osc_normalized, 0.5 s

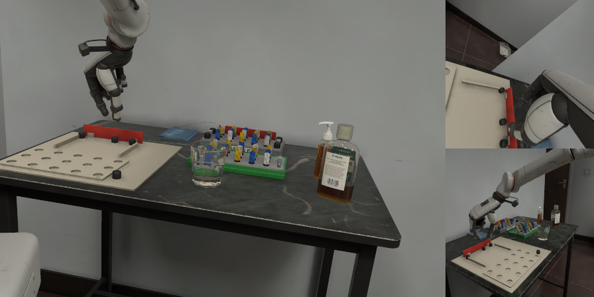R 845 -166 845, 15 -20 -97, 84 54 2, 20, tips 21 37 177, 22 95 178, 9 62 105, -14 57 94, -31 55 85. Base. Camera -288 -203 1078, 93 -24 -27, -22 -97 9

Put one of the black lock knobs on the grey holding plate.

[0.222, 0.405, -0.058, -0.071, -0.022, 0.322, 0.70, 0.000, 0.000, 0.000, 0.000, 0.000, 0.000, 0.000, 0.000, 0.000, 0.000, 0.000, 0.000, 0.000, 0.000, 0.000, 0.000, 0.000, 0.000]
